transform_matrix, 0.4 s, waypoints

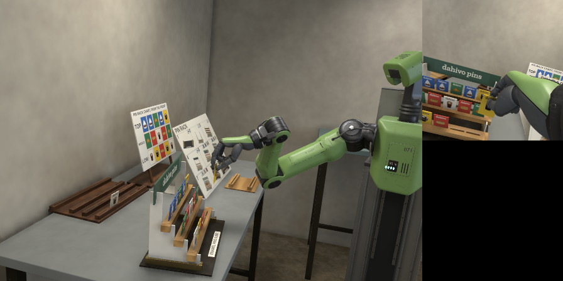R 525 -476 198, 44 -22 -87, 22 -91 35, 0, tips 21 48 120, 21 60 125, 5 35 76, -9 33 67. Base. Camera 1496 69 552, -83 -50 -23, -53 85 7
matrix: 0.871 0.223 0.439 0.525 0.345 -0.912 -0.223 -0.476 0.350 0.345 -0.871 0.198; gripper: 0.000; thumb: 0.021 0.048 0.120; index: 0.021 0.060 0.125; middle: 0.005 0.035 0.076; ring: -0.009 0.033 0.067
base: 0.000 0.000 0.000

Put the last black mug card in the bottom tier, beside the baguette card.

matrix: 0.872 0.222 0.437 0.526 0.344 -0.912 -0.224 -0.476 0.349 0.346 -0.871 0.198; thumb: 0.021 0.054 0.118; index: 0.020 0.053 0.122; middle: 0.005 0.034 0.077; ring: -0.009 0.032 0.067
base: 0.010 0.001 0.116
